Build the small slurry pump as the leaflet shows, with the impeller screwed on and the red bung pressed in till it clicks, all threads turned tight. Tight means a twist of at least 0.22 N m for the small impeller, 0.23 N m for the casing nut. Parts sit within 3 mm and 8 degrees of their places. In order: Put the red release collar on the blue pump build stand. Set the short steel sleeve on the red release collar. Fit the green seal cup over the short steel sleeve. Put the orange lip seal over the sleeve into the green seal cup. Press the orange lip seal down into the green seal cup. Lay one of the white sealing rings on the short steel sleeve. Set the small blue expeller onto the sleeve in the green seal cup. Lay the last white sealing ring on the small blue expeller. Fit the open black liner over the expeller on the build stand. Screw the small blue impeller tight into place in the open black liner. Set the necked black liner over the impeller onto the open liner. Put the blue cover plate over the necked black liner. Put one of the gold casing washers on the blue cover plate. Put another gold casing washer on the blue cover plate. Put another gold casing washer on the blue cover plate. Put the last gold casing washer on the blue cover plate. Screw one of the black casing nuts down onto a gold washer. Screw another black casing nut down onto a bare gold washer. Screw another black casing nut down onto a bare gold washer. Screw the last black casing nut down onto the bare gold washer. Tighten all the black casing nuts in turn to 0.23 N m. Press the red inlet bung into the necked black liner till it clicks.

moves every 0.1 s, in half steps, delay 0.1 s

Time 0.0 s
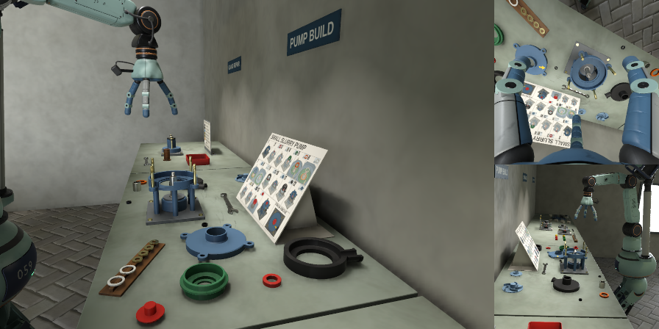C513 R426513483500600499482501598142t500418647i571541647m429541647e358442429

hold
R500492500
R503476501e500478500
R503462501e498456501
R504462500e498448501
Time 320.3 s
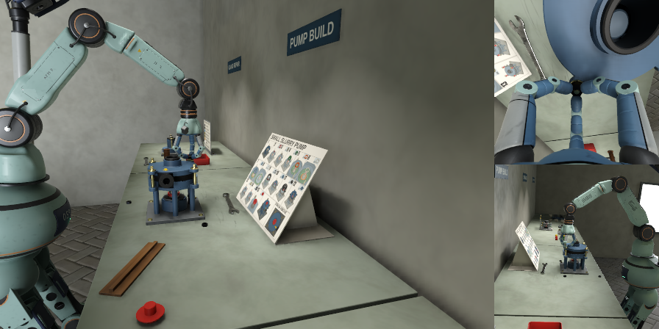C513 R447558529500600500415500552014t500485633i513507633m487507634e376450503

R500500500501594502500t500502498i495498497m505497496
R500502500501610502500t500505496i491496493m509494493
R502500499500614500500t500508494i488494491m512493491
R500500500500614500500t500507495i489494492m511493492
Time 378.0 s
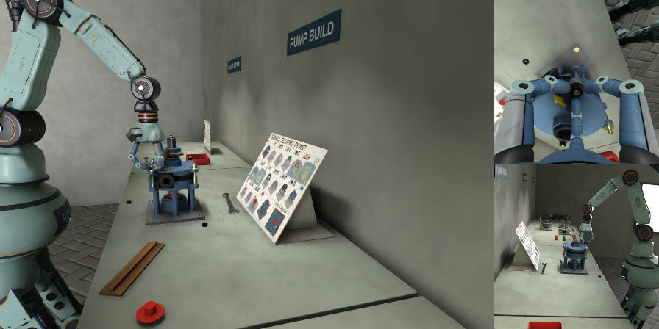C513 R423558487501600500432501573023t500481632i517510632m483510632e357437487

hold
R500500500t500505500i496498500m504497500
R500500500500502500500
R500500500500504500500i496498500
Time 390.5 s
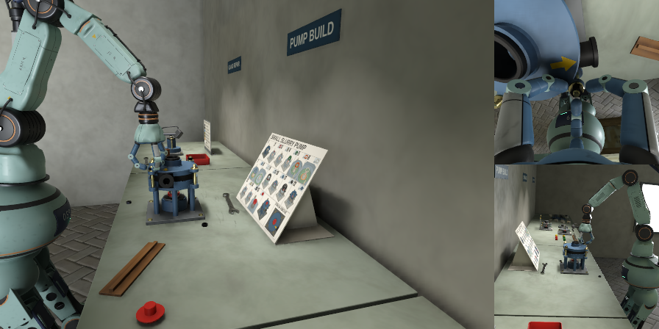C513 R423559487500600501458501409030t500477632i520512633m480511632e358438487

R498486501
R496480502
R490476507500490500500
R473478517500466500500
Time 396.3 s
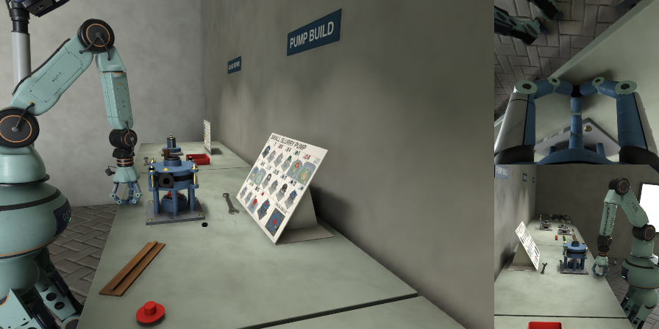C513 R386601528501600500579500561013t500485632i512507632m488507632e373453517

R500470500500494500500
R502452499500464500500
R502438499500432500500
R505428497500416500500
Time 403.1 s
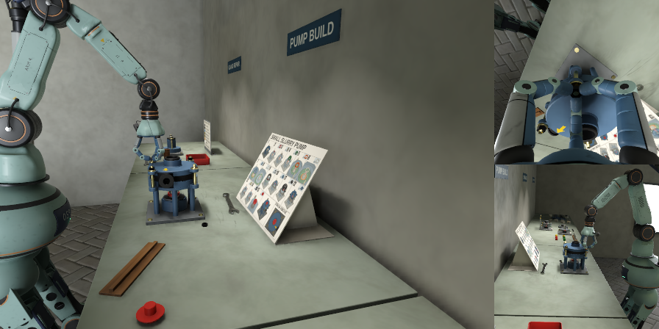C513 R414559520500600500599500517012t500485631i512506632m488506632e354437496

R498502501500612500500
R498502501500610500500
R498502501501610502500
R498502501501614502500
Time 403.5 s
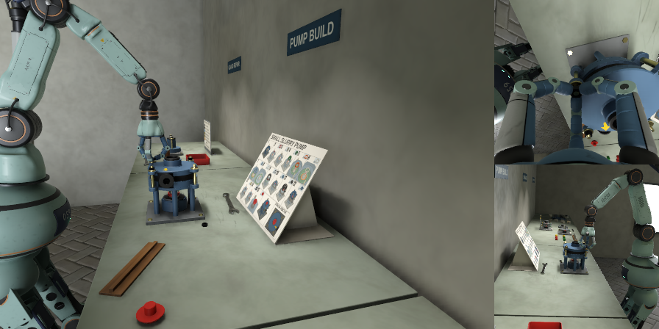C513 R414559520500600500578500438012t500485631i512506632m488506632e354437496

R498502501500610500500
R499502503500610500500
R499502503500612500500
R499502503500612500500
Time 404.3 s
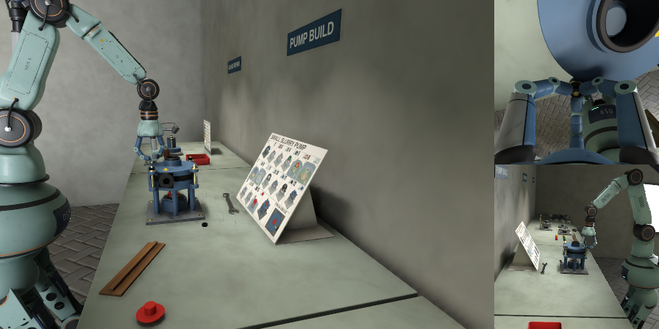C513 R414559520500600500431500427012t500485631i512506632m488506632e354437496

hold
hold
hold
R501502502500498500500t500502499i496498498m504497498
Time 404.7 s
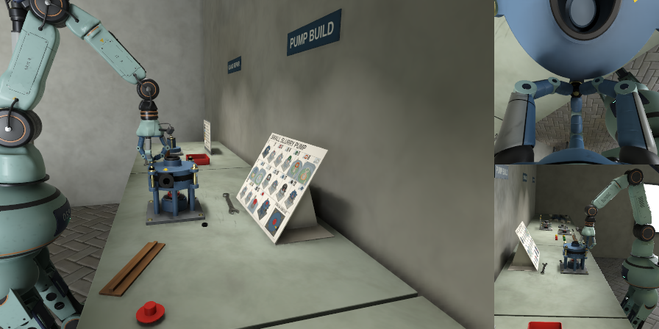C513 R414559520500600500419500442012t500485631i512506632m488506632e354437496

R501502502500496500500t500501500i499500500m501500500
R501500502500492500500t500498500i502501500m498501500
R501502502500480500500t500496500i503502500m497502500
R500502500500444500500
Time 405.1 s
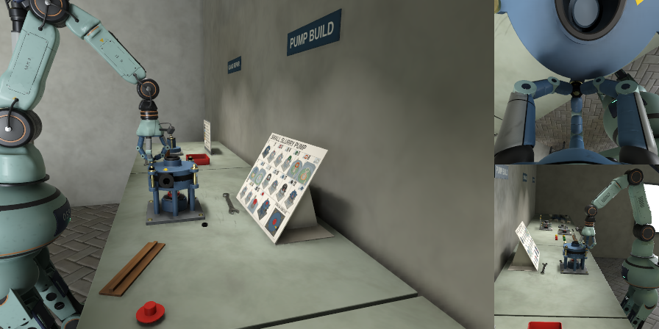C513 R414559520500600500423500436016t500483631i514508632m487508632e354437496

R500500500500408500500t500498500m498501500
R500498500499390498500i501500500
R500500500499386498500t500501500
R500500500500386500500
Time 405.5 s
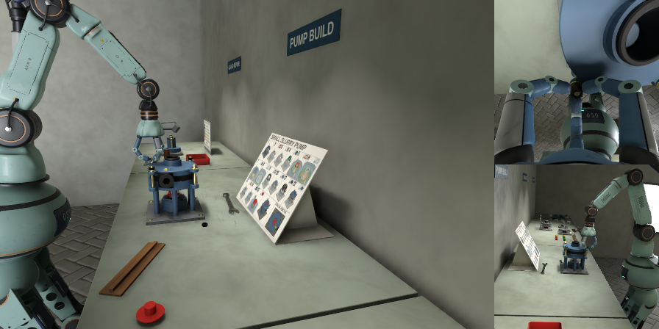C513 R414559520500600500479500402020t500481631i516509632m485509632e354437496

R500500500500386500500t500500501i501501500m499501500
R500500500500386500500t500499501
R500500500500386500500
R500500500500386500500m499501500
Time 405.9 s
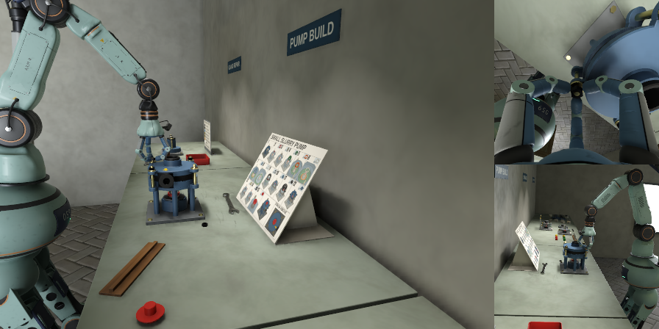C513 R414559520500600500569500427022t500481632i517509632m484509632e354437496

R500500500499386498500
R500500500499386498500
R500498500500386500500
R500498500500386500500
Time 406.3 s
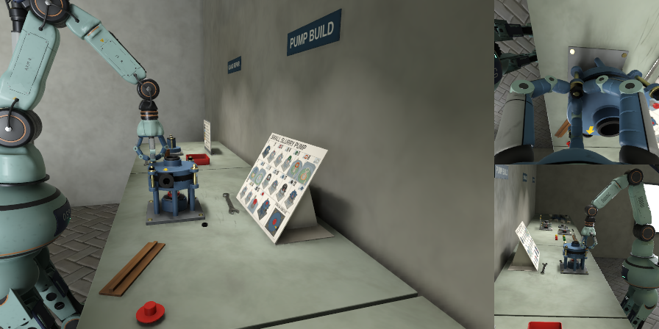C513 R414558520500600500600500504022t500481632i517509632m483510632e354437496

R500500500500384500500
R500500500500386500500
R500500500499388498500
R500500500499388498500
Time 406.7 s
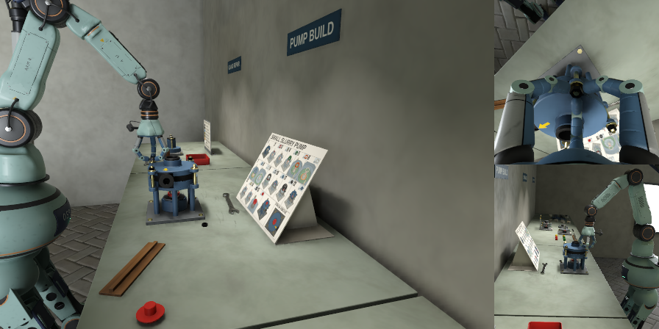C513 R414558520500600500562500579023t500481632i517509632m483510632e354437496

R500500500500384500500
R500500500500384500500
R500500500499386498500
R500500500499386498500
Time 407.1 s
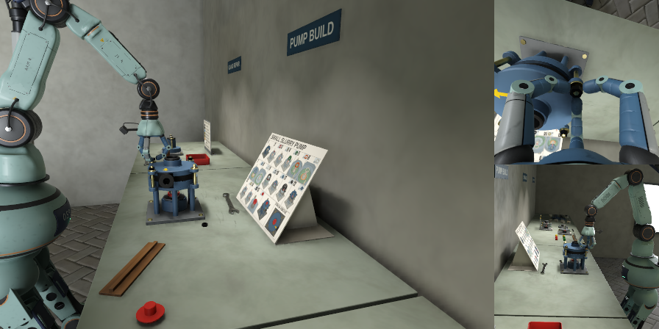C513 R414558520500600500480500598023t500481632i517509632m483510632e354437496

R500498500499388498500
R500498500500388500500
R500500500498396501500
R500502500499432498500
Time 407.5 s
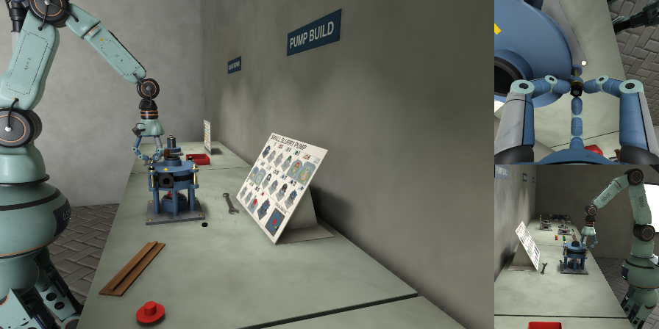C513 R414558520500600500419500559023t500481632i517509632m483510632e353437496

R500500500
hold
hold
Rt500505500i496498500m504498500
R500500500500504500500
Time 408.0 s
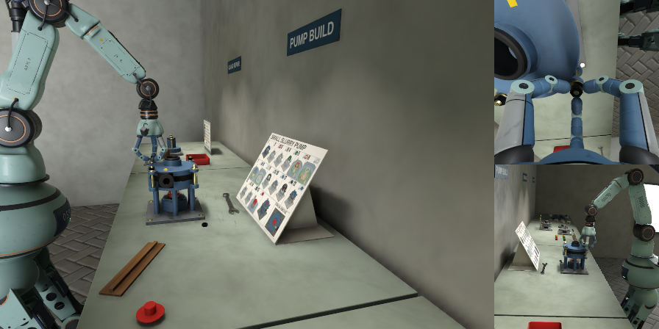C513 R414558520501600500409501542022t500481632i517509632m483510632e353437496

R500500500500510500500i496498500m504498500
R500500500500520500500t500499500i496498500m504497500
R500500500501556502500i500501500m504497500
R500500500501592502500t500501499i498499499m502498499
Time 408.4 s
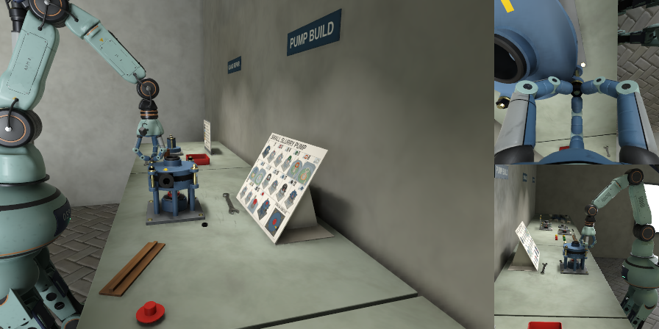C513 R414558520501600500416500554015t500484633i513507633m487508633e353437496

R500502500500610500500t500506497i493497495m505496495
R500502500500614500500t500509495i489494492m509494492
R500500500501614502500m509494492
R500500500501614502500
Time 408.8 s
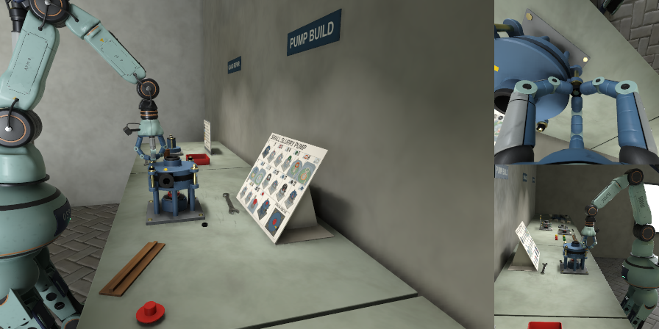C513 R414558520500600500482500598013t500485632i512507632m488507632e353437496

R500500500501612502500m510495493
R500500500501614502500
R500500500500616500500
R500500500500614500500
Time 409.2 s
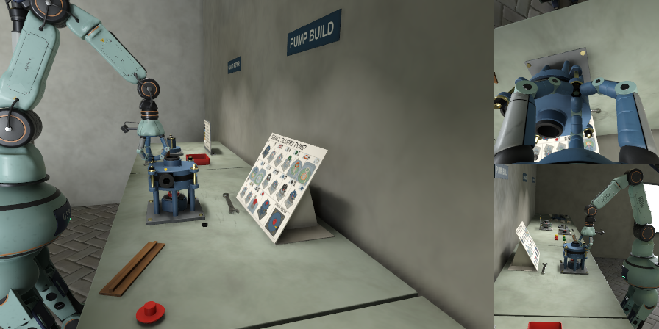C513 R414558520500600500563500578012t500485632i512507632m488507632e354437496

R500500500500614500500
R500500500501614502500
R500500500501614502500
R498500501500616500500
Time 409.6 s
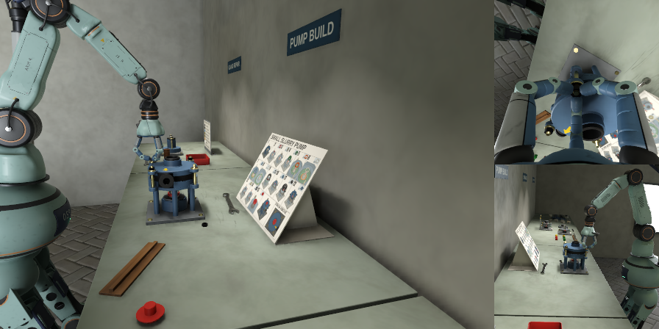C513 R414558520500600500599500514012t500486632i512507632m488507632e354437496

R498500501500614500500
R498500501502612499500
R500500500500614500500
R498500501500614500500
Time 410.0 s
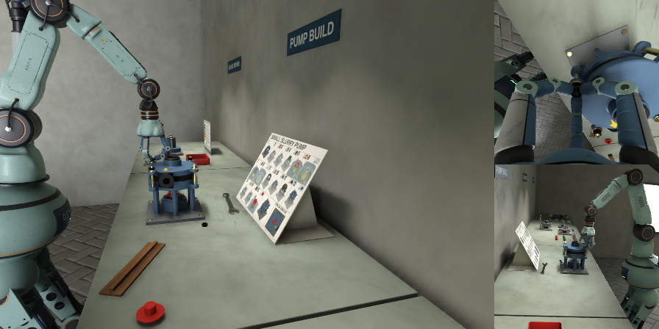C513 R414558520500600500575500434012t500486632i512508632m488507632e354437496

R498500501500616500500
R498500501500614500500
R498500501500614500500i491493494m510496494
R500500500500614500500
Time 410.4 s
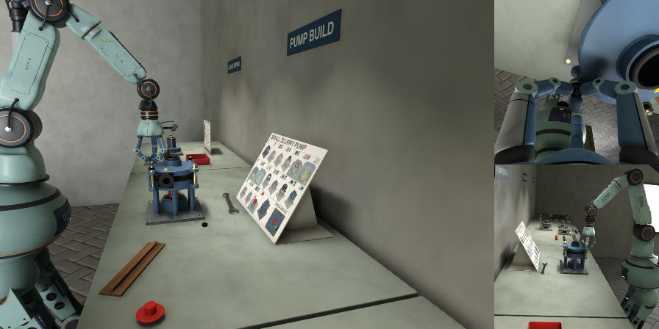C513 R414558520500600500489500401012t500486632i512508632m488507632e354437496

R500500500500616500500
R500500500500608500500
R500500500502566499500
R498500501500522500500
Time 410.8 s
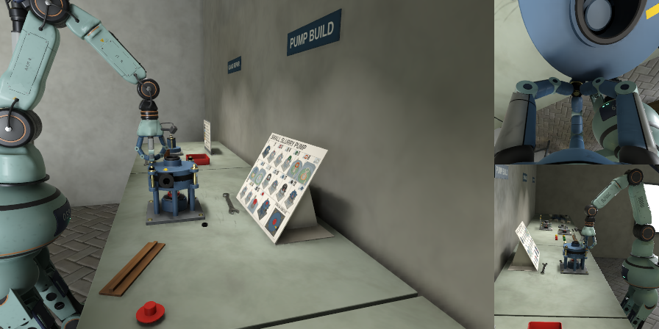C513 R414558520500600500421500439012t500486632i512508632m488508632e353437496

hold
hold
R500500500500498500500t500505497i493495495m508497496
R500500500500494500500t500502499i497498499m503499499
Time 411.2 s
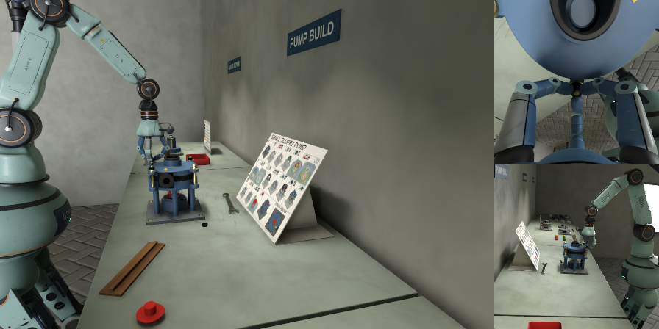C513 R414558520500600500418500442012t500486632i512507632m488508632e354437496

R500500500500490500500t500499500i501500500m499500500
R500500500500482500500t500497500i503502500m497502500
R500500500500446500500t500496500i504502500m497502500
R500500500500406500500
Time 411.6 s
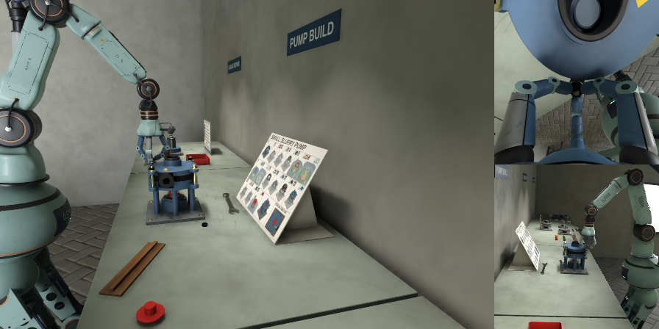C513 R414558520500600500427500432017t500484632i514509633m486508632e354437496

R500500500500388500500i502501500m498501500
R500500500502386499500t500499500
R500500500502386499500i501500500
R500500500499388498500m499500500
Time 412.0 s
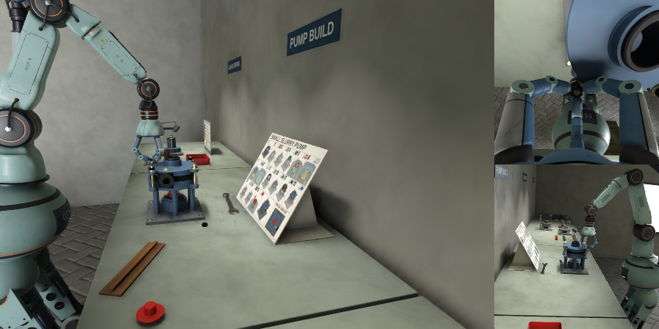C513 R414558520500600501501501400022t500481632i516510633m484510632e354437496

R501500502499386498500
R501500502500386500500
R500500500500386500500
R499500498500388500500
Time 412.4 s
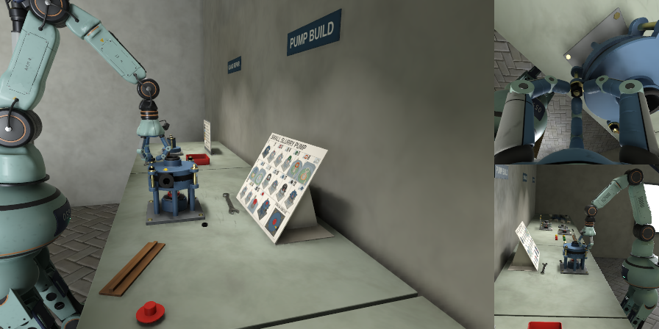C513 R414558520500600500576500436022t500481632i517510633m483510633e354437496

R500500500500388500500
R500500500499386498500
R500500500499386498500
R500500500500388500500
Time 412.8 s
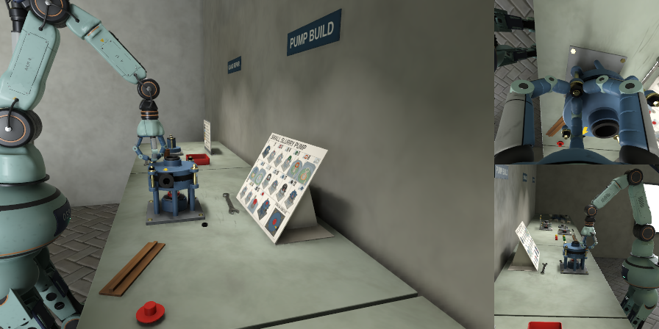C513 R414558520500600500599500516022t500481632i517510633m483510633e354437496

R500500500500386500500
R500500500499388498500
R500500500499386498500
R500500500500386500500
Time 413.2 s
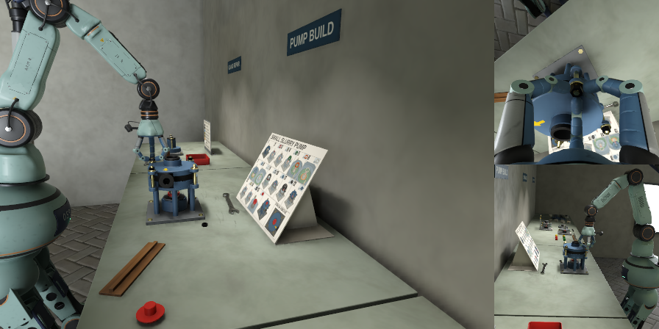C513 R414558520500600500553500585022t500481632i517510633m483510633e354437496

R500500500498386501500
R500500500499386498500
R500500500499388498500
R500500500500388500500
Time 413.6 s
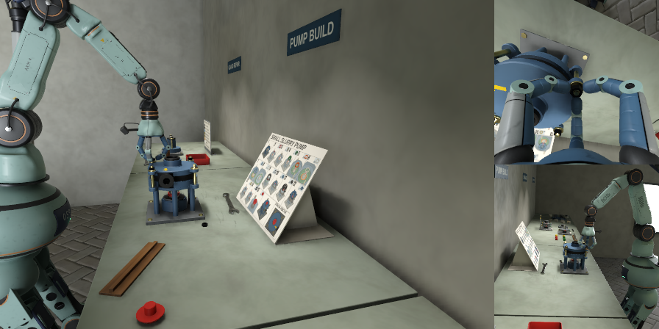C513 R414558520500600500469500595022t500481632i517510633m483510633e354437496

R500500500500386500500
R500500500499394498500
R500500500499434498500
R500500500500476500500
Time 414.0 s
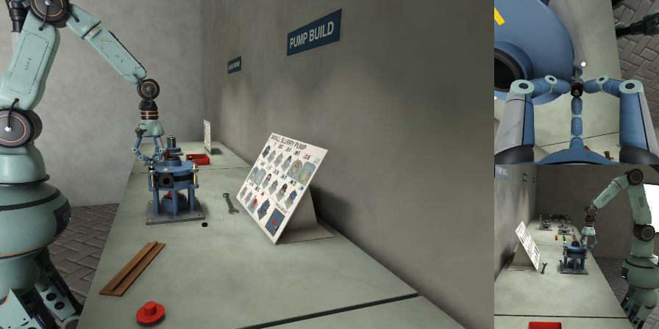C513 R414558520500600500414500551022t500481632i517510633m483510633e354437496

R500500500
hold
Rt500505501i496498500m504497500
R500500500500502500500
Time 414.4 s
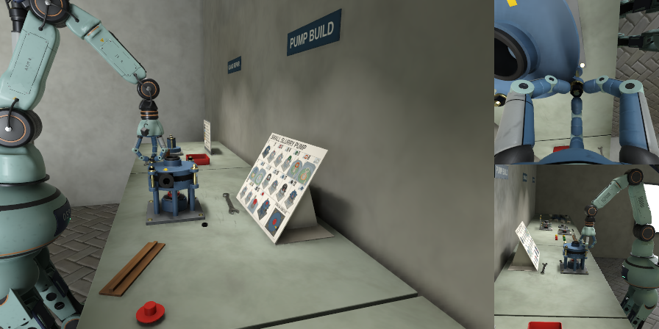C513 R414558520500600500409500541021t500482632i516509633m484509633e354437496

R500500500500504500500i496497500m504497500
R500500500500510500500t500499500i495497500m505498500
R500500500500520500500t500501498i498499498m502499498
R500502500500556500500t500505496i494497495m506497495
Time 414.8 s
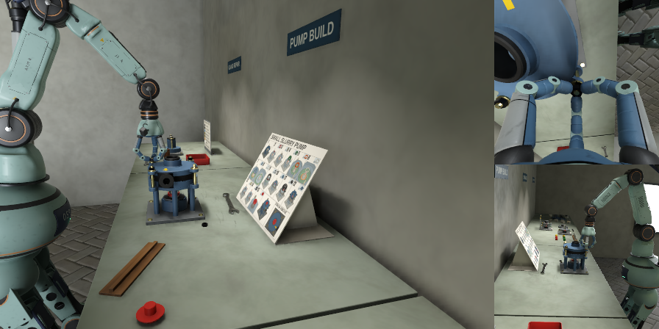C513 R414558520500600500413500549015t500484633i513507634m487507633e354437496

R500502500500592500500t500509495i490495492m509494492
R500500500501610502500m510494492
R500500500501612502500i490495493m509494493
R500500500500616500500m510494493
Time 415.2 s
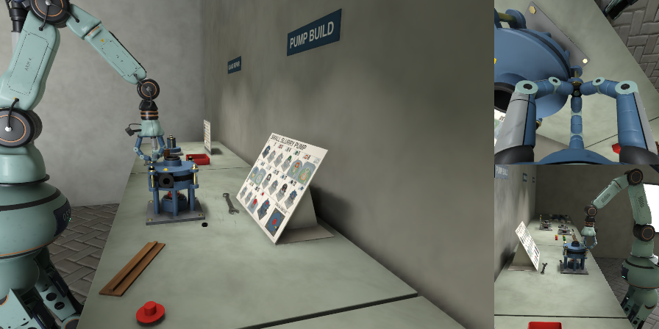C513 R414559520500600500461500592012t500486632i512507632m487507632e354437496

R500498500500614500500
R500498500501616502500
R500500500501612502500
R500500500500612500500
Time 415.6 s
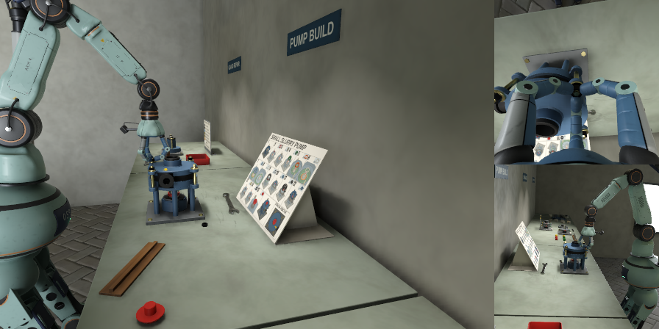C513 R414559520500600500554500584012t500486632i512508632m487507632e354437496

R500500500500612500500
R500500500500616500500
R500500500501616502500
R500500500501612502500
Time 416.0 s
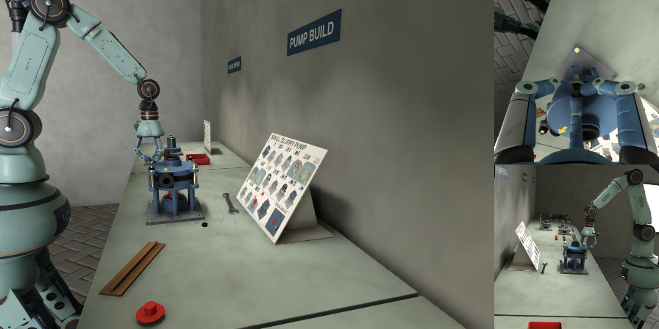C513 R414559520500600500599500514012t500486632i512508632m487506632e354437496

R500500500500614500500
R500500500500614500500i492493494
R500500500502612499500
R500500500500612500500
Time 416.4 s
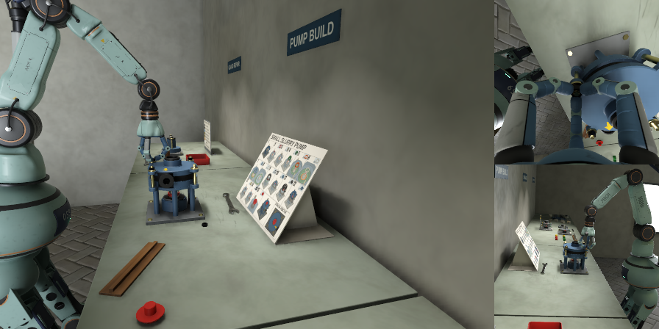C513 R414559520500600500575500434012t500486632i512507632m487506632e354437496

R498500501500614500500
R498500501500614500500
R500500500500616500500
R500500500501616502500
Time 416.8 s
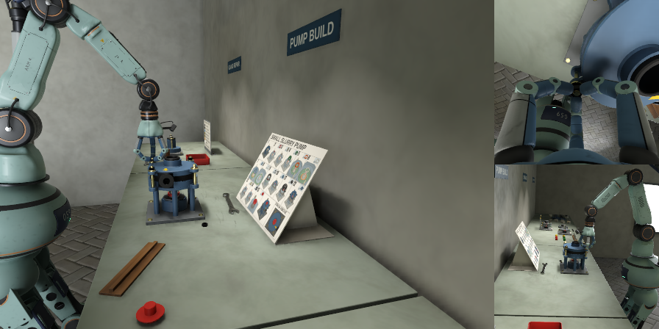C513 R414559520500600500499500400012t500486632i512507632m488507632e354437496

R500500500500614500500
R500500500500612500500
R500500500500606500500
R500500500500566500500
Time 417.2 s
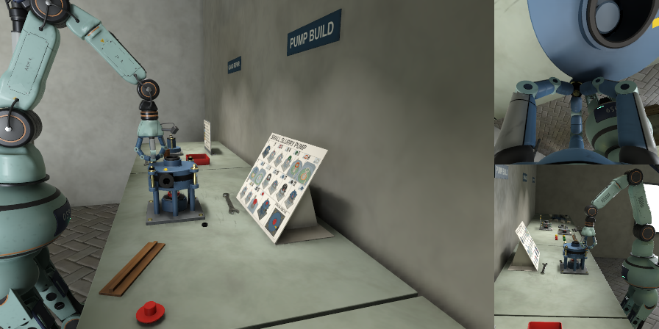C513 R414559520500600500431500427012t500486632i512507632m487506632e354437496

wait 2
R500500500500500500500
Rt500505497i493495495m508496495
R500500500500498500500t500502499i498498499m503499499
R500500500500496500500t500499500i501500500m499500500
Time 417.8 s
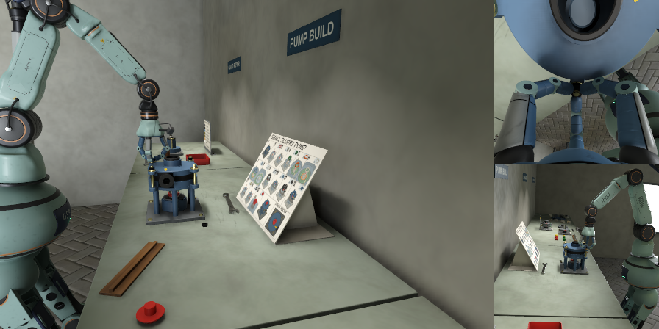C513 R414559520500600500418500442012t500486632i512507632m487507632e354437496

R500500500500492500500t500497500i503502500m497502500
R500500500500480500500t500496500i504502500m496502500
R500500500500444500500
R500500500500408500500
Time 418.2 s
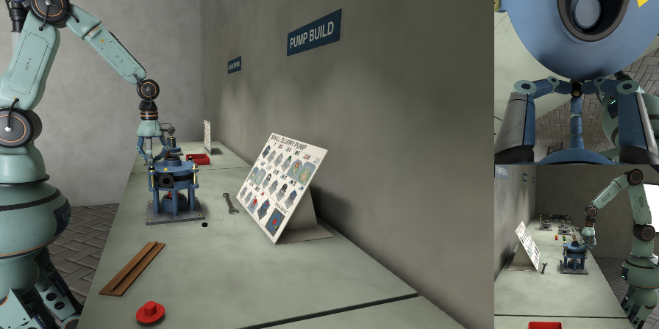C513 R414559520500600500427500432019t500482632i515509632m484508632e354437496

R500500500500390500500t500499500m499501500
R500500500500386500500t500499500
R500500500500384500500
R500500500500386500500
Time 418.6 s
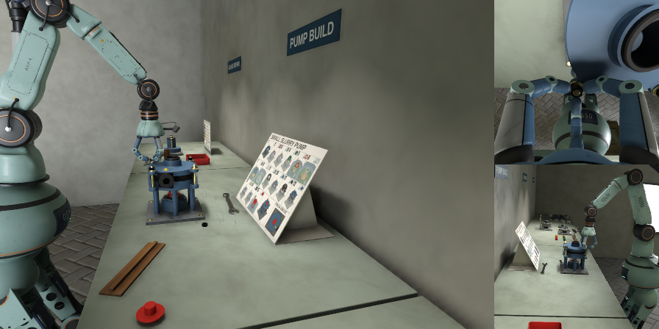C513 R414559520500600500501500400022t500481632i517509632m483509632e354437496

R500500500499388498500
R500500500501386497500
R500500500500386500500
R500500500500386500500
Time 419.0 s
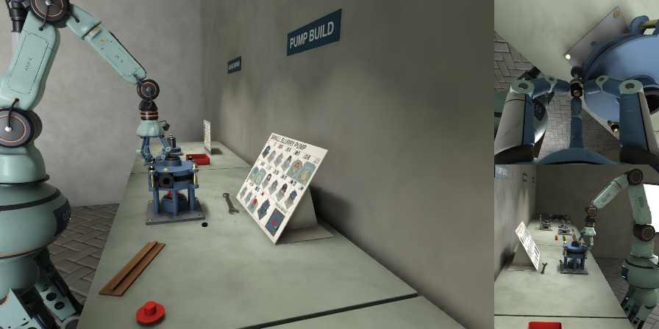C513 R414559520500600500576500435023t500481632i517509632m483509632e354437496

R501500502500384500500
R500500500500384500500
R500500500500386500500
R500500500499386498500
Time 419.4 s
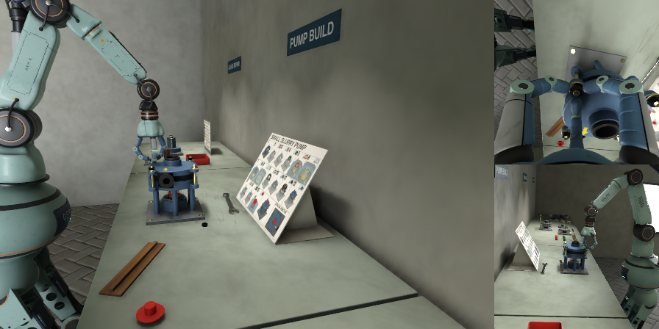C513 R414559520500600500599500516023t500481632i517509632m483509632e354437496

R500500500499386498500
R500500500500388500500
R500500500500386500500
R500500500499388498500
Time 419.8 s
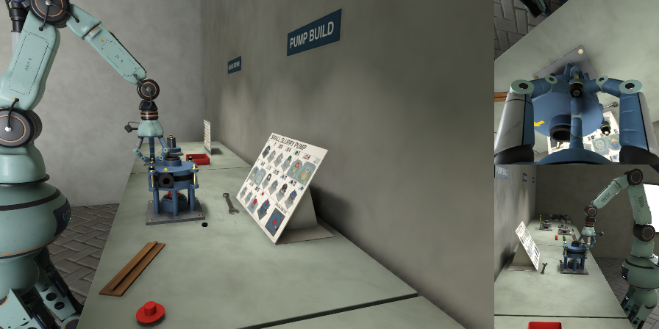C513 R414559520500600500561500579023t500481632i517509632m483509632e354437496

R500500500499386498500
R500500500497386499500
R500500500498386501500
R500500500500386500500
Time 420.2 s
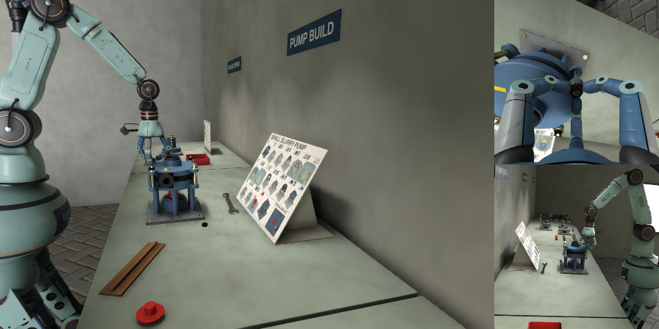C513 R414559520500600500480500598023t500481632i517509632m483509632e354437496

R500500500500386500500
R500500500499394498500
R500500500499434498500
R500500500500476500500
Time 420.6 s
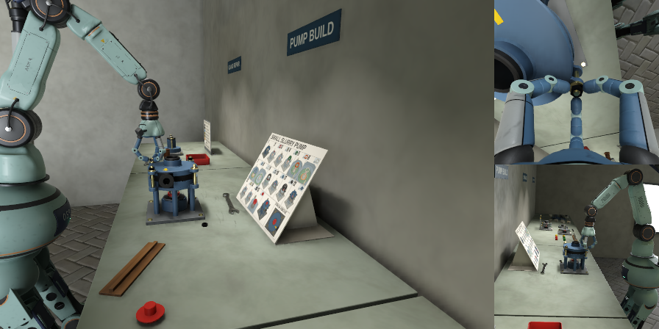C513 R414559520500600500411500546023t500481632i517509632m483509632e354437496

hold
R500500500
Rt500505500i496498500m504498500
R500500500500502500500
